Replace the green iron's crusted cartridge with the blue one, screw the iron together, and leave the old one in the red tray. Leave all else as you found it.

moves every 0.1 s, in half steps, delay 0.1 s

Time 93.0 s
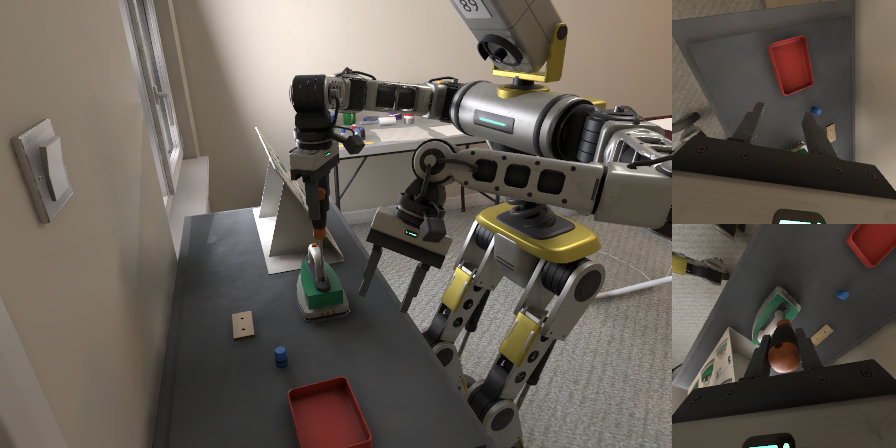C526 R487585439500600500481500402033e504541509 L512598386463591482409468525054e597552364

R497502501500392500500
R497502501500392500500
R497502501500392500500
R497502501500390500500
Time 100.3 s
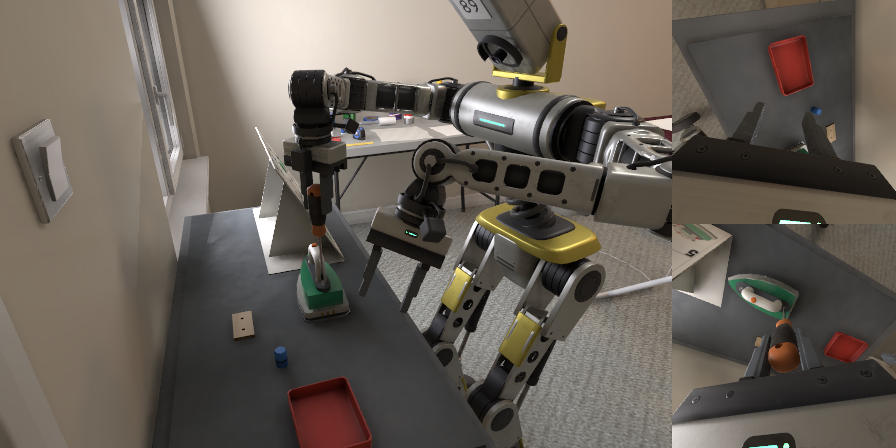C526 R487583440500600500563500423033e504541509 L512598386463591482409468525054e597552364

R501498498500606500500
R501498498500608500500e502488501
R501500498500608500500
R501500498500606500500
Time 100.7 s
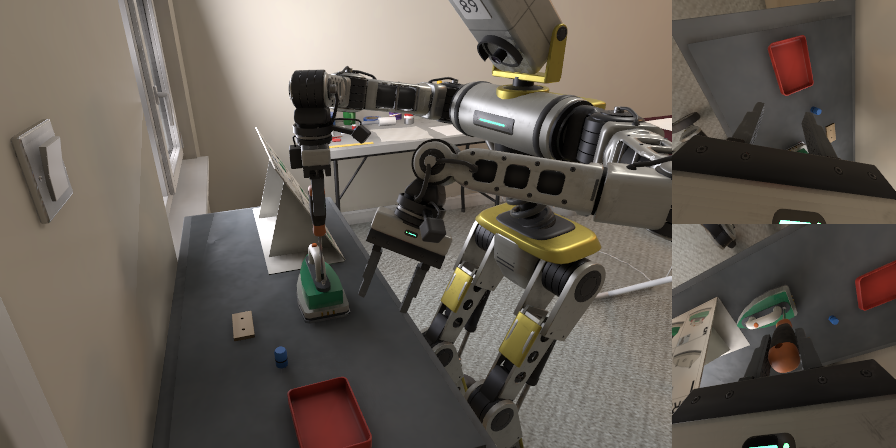C526 R487583439500600500487500401033e504540508 L512598386463591482409468525054e597552364

R501500498500606500500
R501498498500608500500
R501500498500608500500
R498500499500606500500
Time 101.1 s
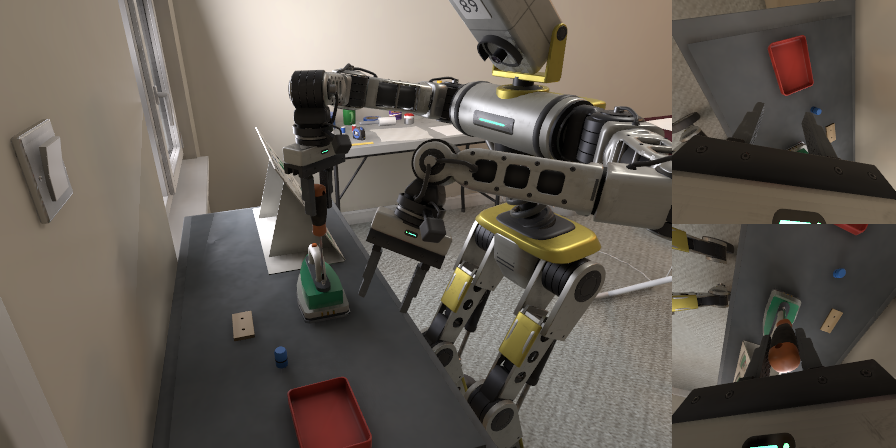C526 R487583439500600500419500441033e504539508 L512598386463591482409468525054e597552364

R498500499500606500500
R498498499500608500500
R498500499500608500500
R498500499502606501500
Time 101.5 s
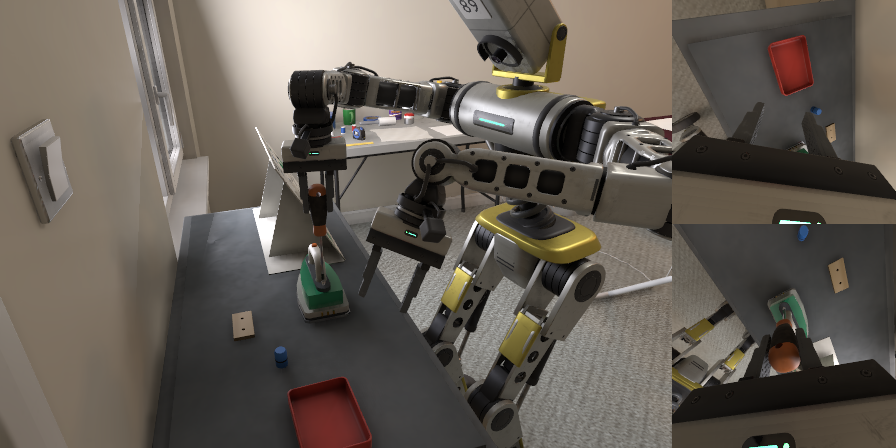C526 R487583439500600500402500518033e505538508 L512598386463591482409468525054e597552364

R498500499502606501500
R500498500500608500500
R499498502500608500500
R497500501500606500500
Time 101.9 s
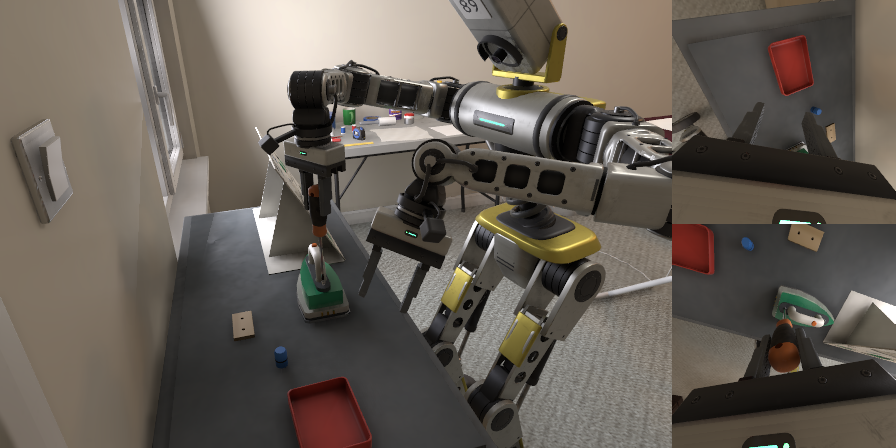C526 R487583439500600500446500584033e505537508 L512598386463591482409468525054e597552364

R497500501500606500500
R499500502500608500500
R501500503500608500500
R501500503500600500500
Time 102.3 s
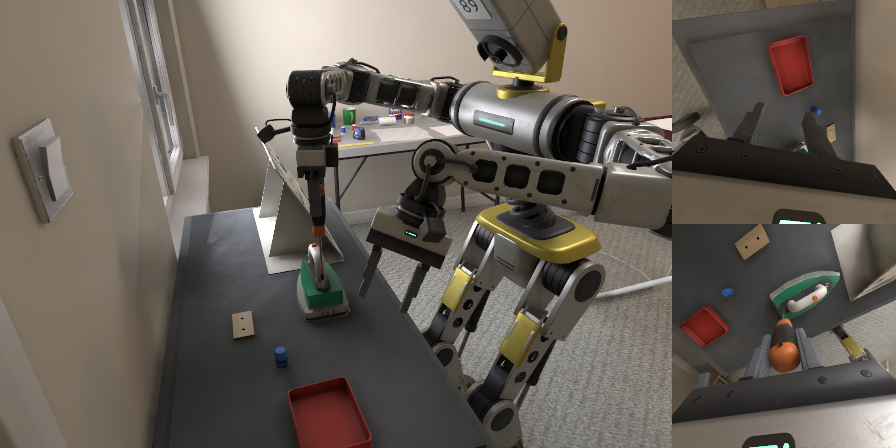C526 R486583439500600500524500597033e505535509 L512598386463591482409468525054e597552364

R499506502500562500500
R500512500501516498500
R500510500501466498500
R499504497500428500500
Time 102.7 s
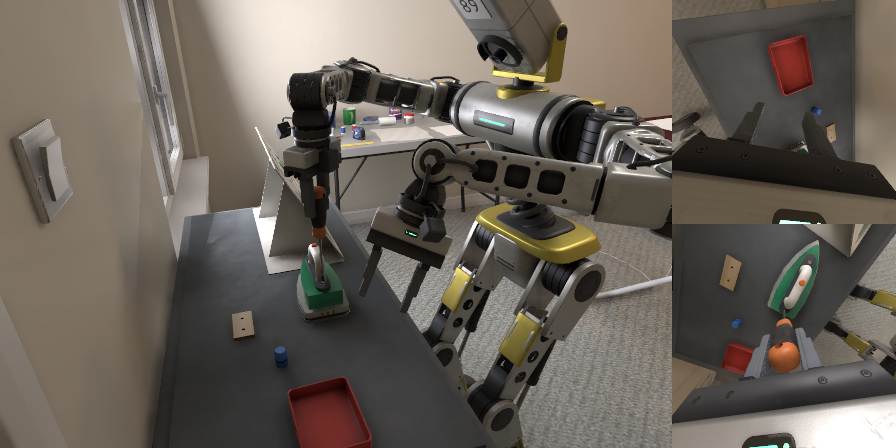C526 R486584439500600500554500584033e505536509 L512598386463591482409468525054e597552364

R501502498500406500500
R501502498500396500500
R501502498498392499500
R501502498498392499500
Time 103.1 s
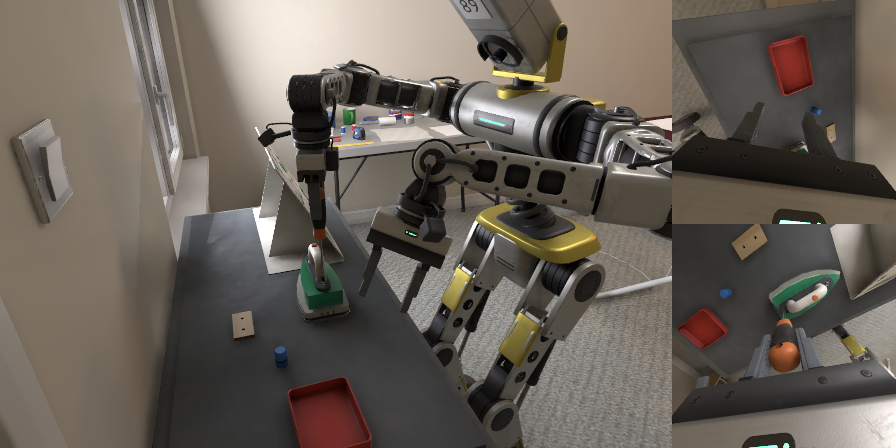C526 R486584439500600500485500599033e505537508 L512598386463591482409468525054e597552364

R501502498498392499500
R503502499500390500500
R503502499500390500500
R502502501498392499500
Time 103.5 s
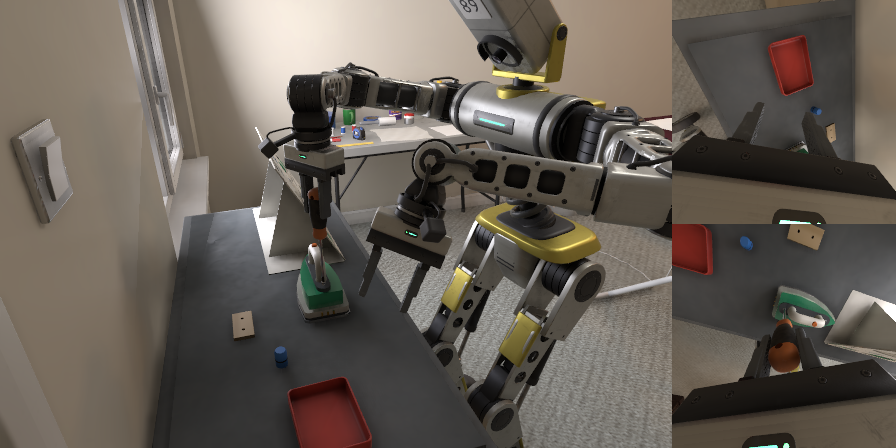C526 R487584439500600500417500555033e505539508 L512598386463591482409468525054e597552364

R502502501498392499500
R502502501500390500500
R502502501500390500500
R501502503500392500500
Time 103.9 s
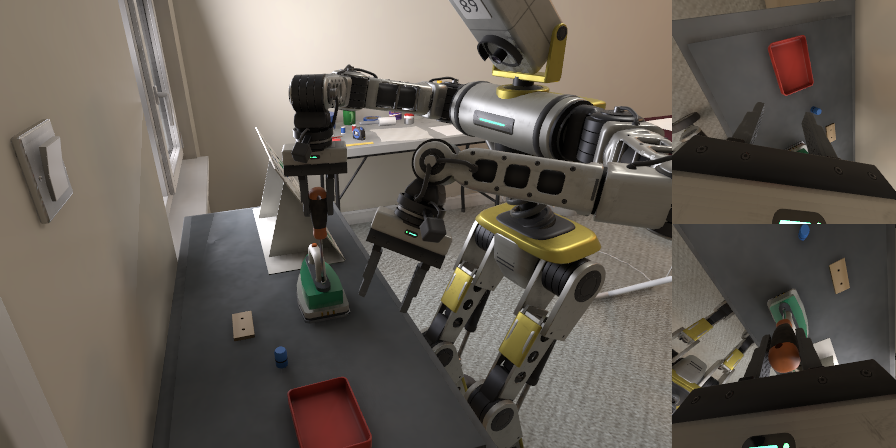C526 R487584439500600500403500476033e504540508 L512598386463591482409468525054e597552364

R499500502500392500500
R499500502500390500500
R499500502500390500500
R499500502500392500500
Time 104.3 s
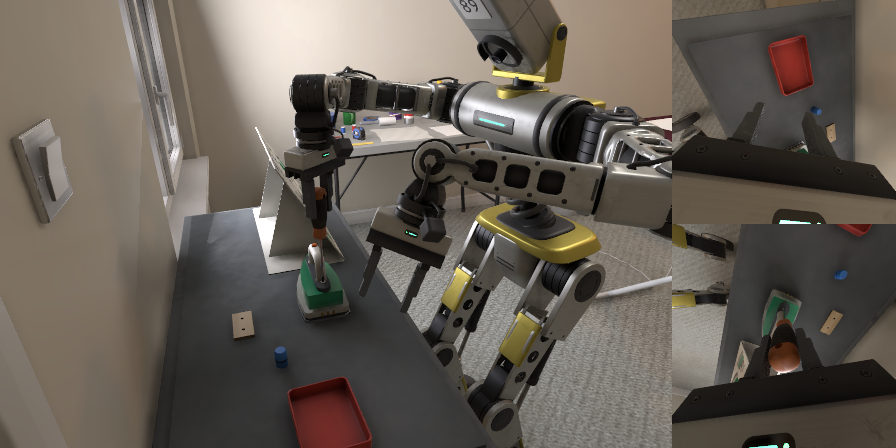C526 R487584439500600500452500412033e504541509 L512598386463591482409468525054e597552364

R499500502500392500500
R499500502500392500500
R497500501500390500500
R497500501500390500500
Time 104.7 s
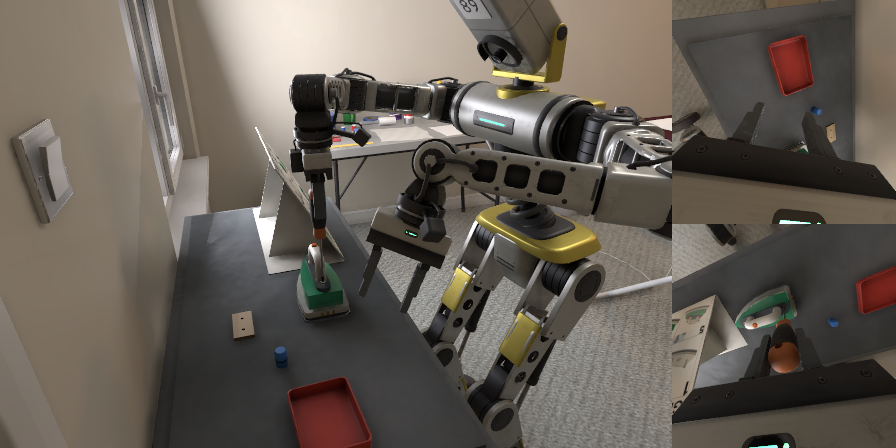C526 R487584440500600500532500405033e504542509 L512598386463591482409468525054e597552364

R497500501500392500500
R497500501500400500500
R498500499500438500500
R500500500501478503500
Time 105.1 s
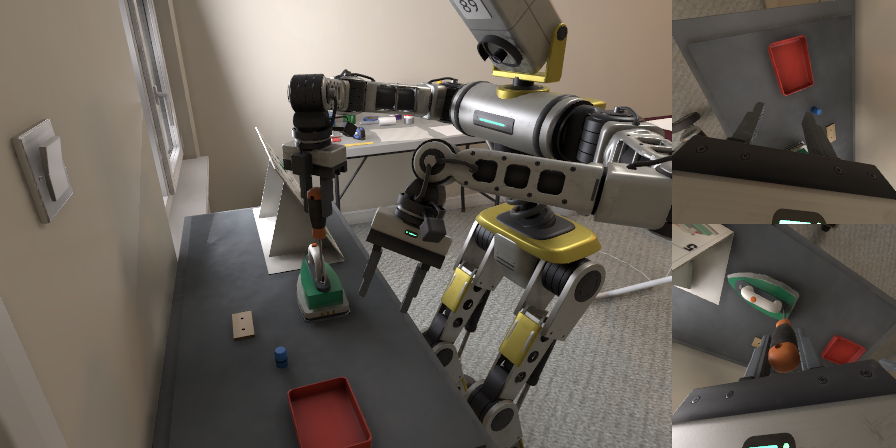C526 R487584440501600500588499453033e504543509 L512598386463591482409468525054e597552364

hold
hold
hold
R498500499500500500500
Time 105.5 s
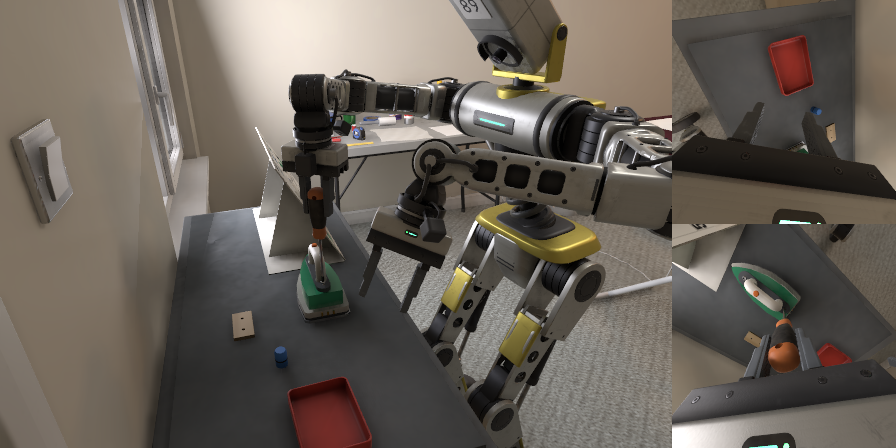C526 R487584440500600500590500457033e503542509 L512598386463591482409468525054e597552364

R500496500
R500490500
R500488500499526502500
R500492500500570500500
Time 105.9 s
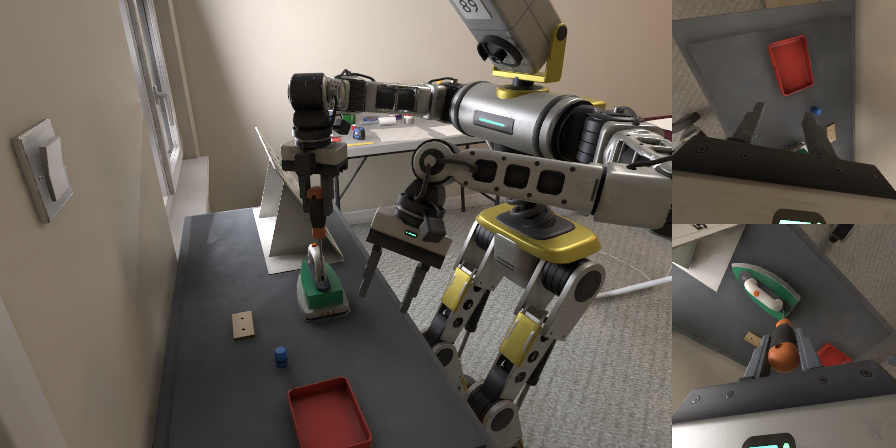C526 R487583440500600500589500454033e504542509 L512598386463591482409468525054e597552364

R503498499500598500500
R503500499500606500500
R503498499500608500500e502490501
R501498498500608500500
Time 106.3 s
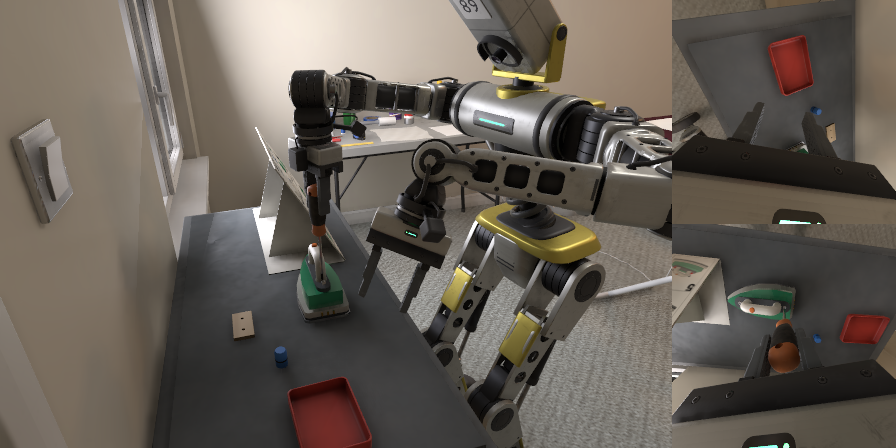C526 R487583440500600500536500407033e504540509 L512598386463591482409468525054e597552364

R501500498500608500500
R501500498500608500500
R501500498500610500500
R501500498500610500500
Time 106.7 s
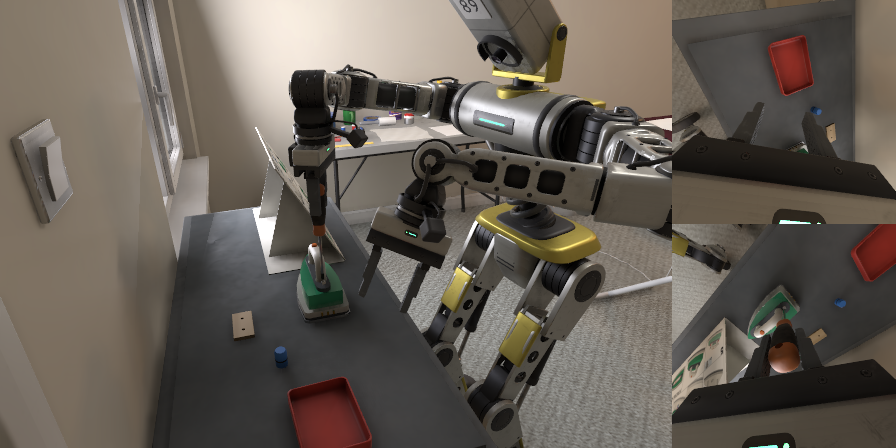C526 R487583439500600500456500410033e504539508 L512598386463591482409468525054e597552364

R501500498500608500500
R499498497500608500500
R498498499500610500500
R498500499500610500500
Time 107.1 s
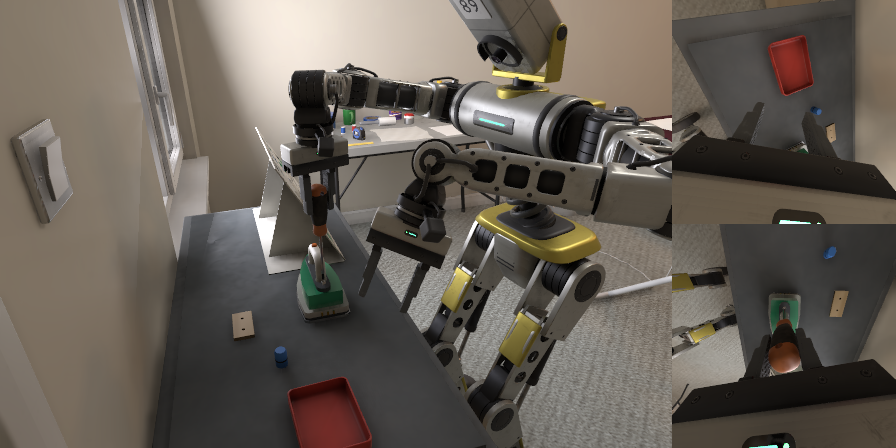C526 R487583439500600500404500472033e505539508 L512598386463591482409468525054e597552364

R498500499500608500500
R498500499500608500500
R500500500500584500500
R499500502500542500500
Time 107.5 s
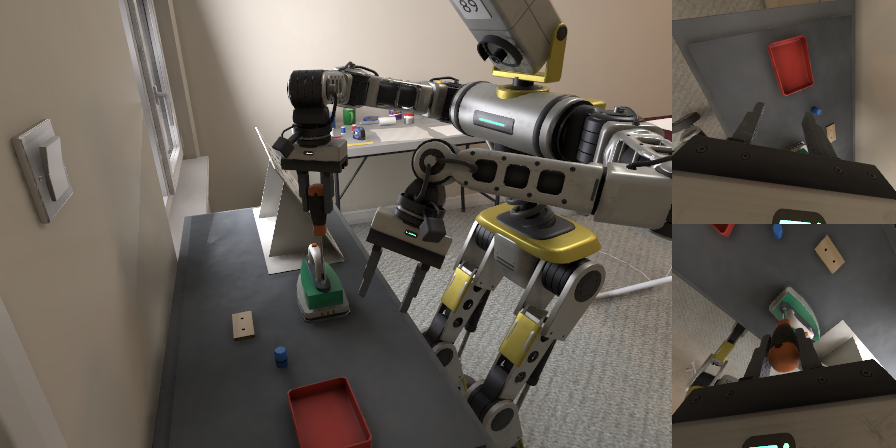C526 R487583439500600500413500549033e505538508 L512598386463591482409468525054e597552364

hold
hold
hold
R498500499
R498502499
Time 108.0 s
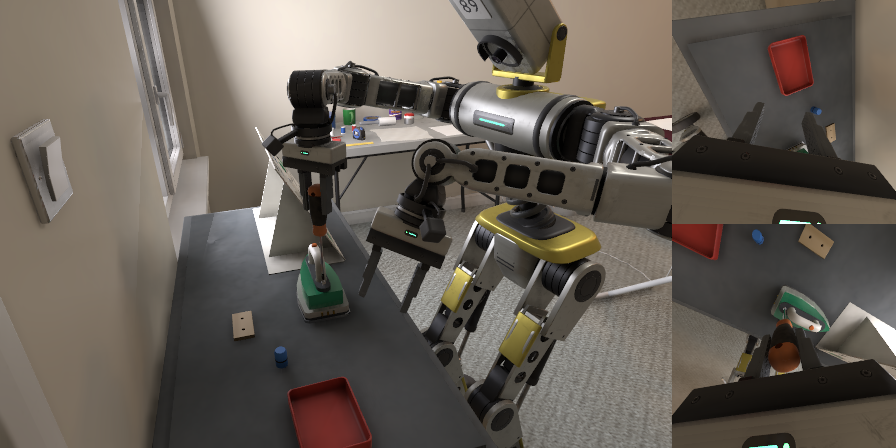C526 R487583439500600500419500558033e505538508 L512598386463591482409468525054e597552364

R498508499
R500510500500494500500
R503508499500464500500
R503506499500430500500
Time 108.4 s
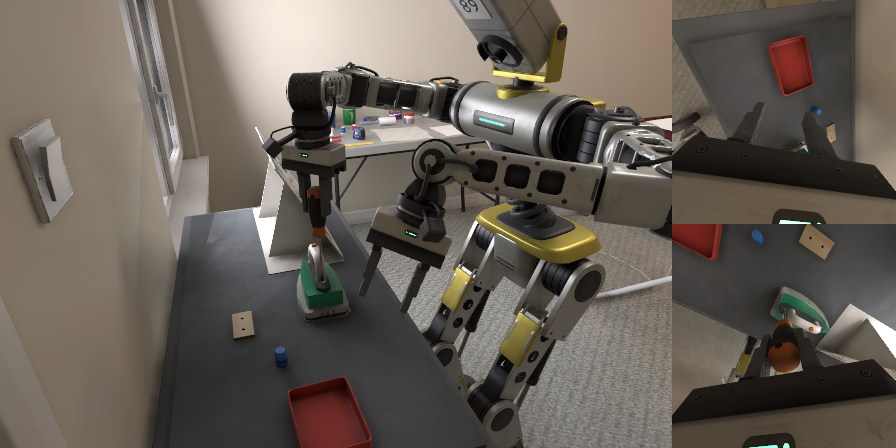C526 R486584439500600499416500554033e505538508 L512598386463591482409468525054e597552364

R503506499500412500500
R503506499500404500500
R503506499501402498500
R502506501501402498500
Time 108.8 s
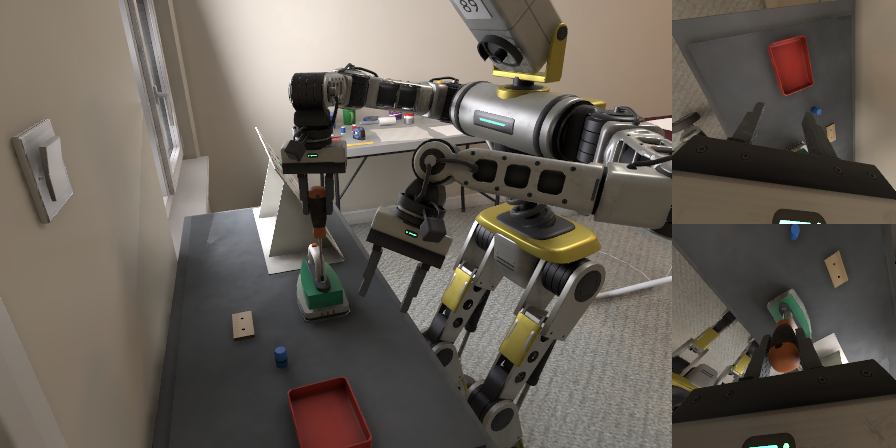C526 R487584438499600500400499491033e505539508 L512598386463591482409468525054e597552364

R502506501500402500500
R502506501500402500500
R502506501500402500500
R501506503500402500500
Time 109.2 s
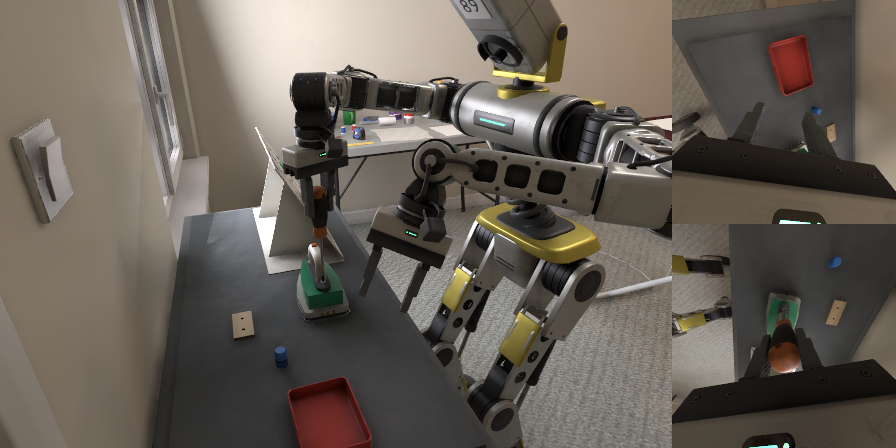C526 R488584439500600500432500426033e504540508 L512598386463591482409468525054e597552364

R501506503500402500500
R501506503500404500500
R499506502500404500500
R499506502500402500500
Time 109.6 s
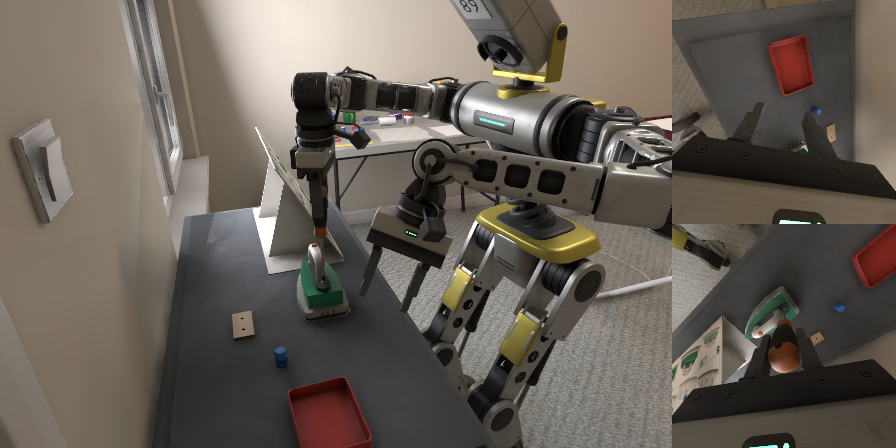C526 R488584439500600500498500400033e504541509 L512598386463591482409468525054e597552364

R499506502500402500500
R497506501500402500500
R497506503500402500500
R497506501500410500500
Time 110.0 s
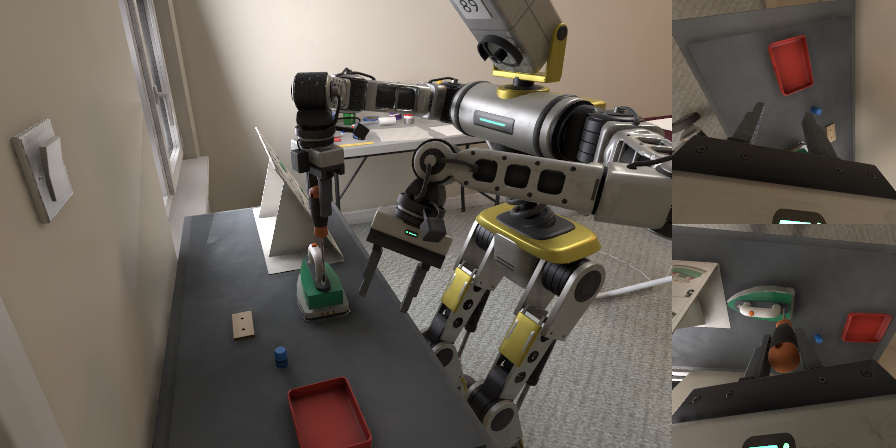C526 R488584440500600500566500425033e504542509 L512598386463591482409468525054e597552364

R497506501500444500500
R498506499500478500500
hold
hold
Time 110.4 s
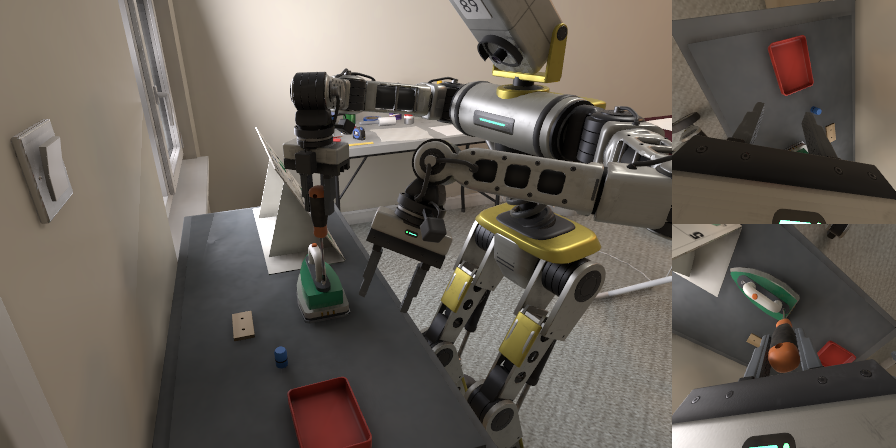C526 R488584440500600500588500452033e504542509 L512598386463591482409468525054e597552364

R500498500
R500492500500508500500
R500492500500546500500
R501494498500588500500
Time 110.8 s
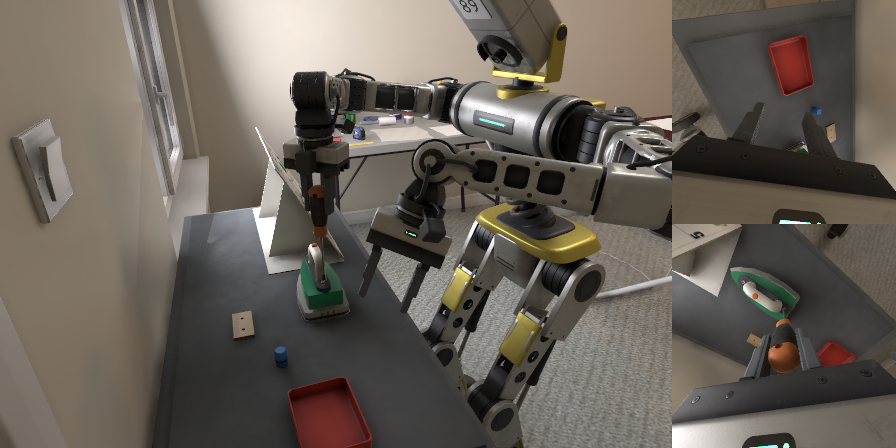C526 R487583440500600500584500446033e504541509 L512598386463591482409468525054e597552364

R502498496500606500500
R502500496500608500500e503490499
R502500496500608500500
R502498496500608500500
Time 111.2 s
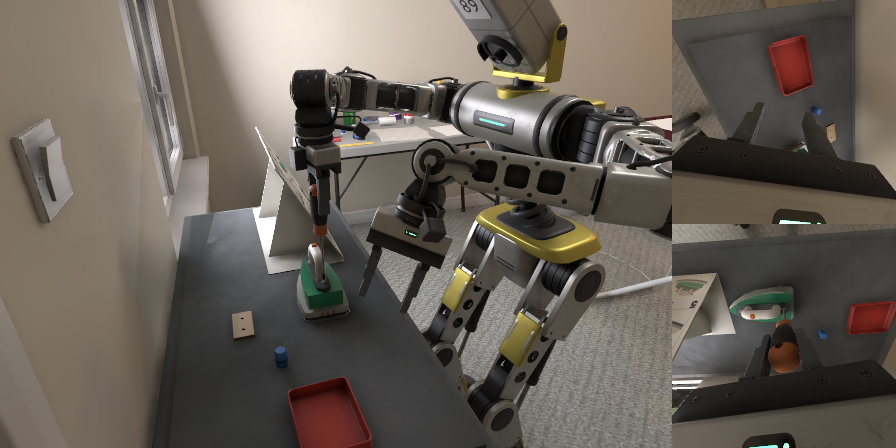C526 R488583439500600500521500402033e504540508 L512598386463591482409468525054e597552364

R499500497500608500500
R497500497500608500500
R496500498500610500500
R498498499500610500500
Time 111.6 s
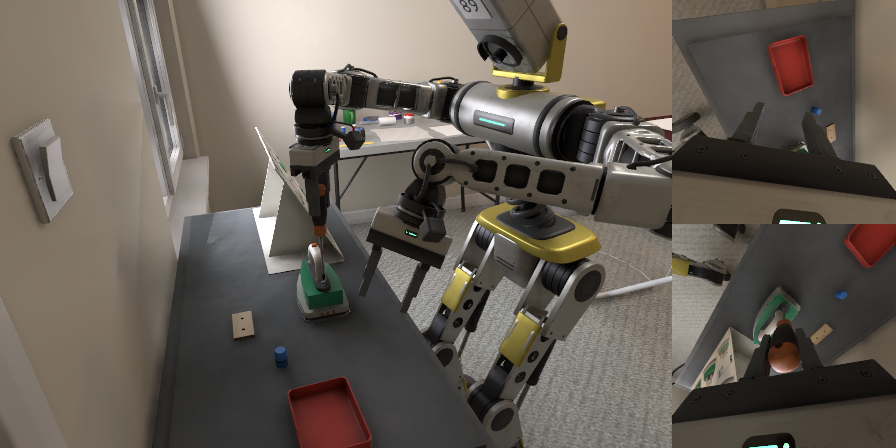C526 R487583439500600500442500418033e505539508 L512598386463591482409468525054e597552364

R498498499500608500500
R496500498500608500500
R496500498500610500500
R497500501502610501500
